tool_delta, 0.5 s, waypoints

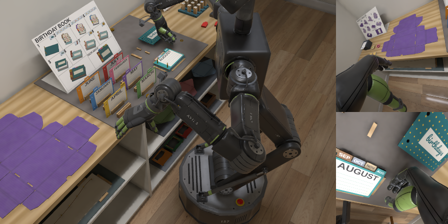R 6 1123 1599, 76 47 -45, -24 84 48, 15, tips 15 32 124, 21 62 125, 4 62 125, -12 62 122, -28 64 109. L -116 892 757, 0 100 0, 100 0 -1, 96, tips 15 12 123, 21 -106 124, 4 -106 125, -13 -107 122, -28 -104 102. Base. Camera 1990, -1 73 69, 100 2 0

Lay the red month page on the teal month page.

R549445444453511487501t500500500i500500500m500500500r500500500l500500500 L500502499500500500500 B500500500
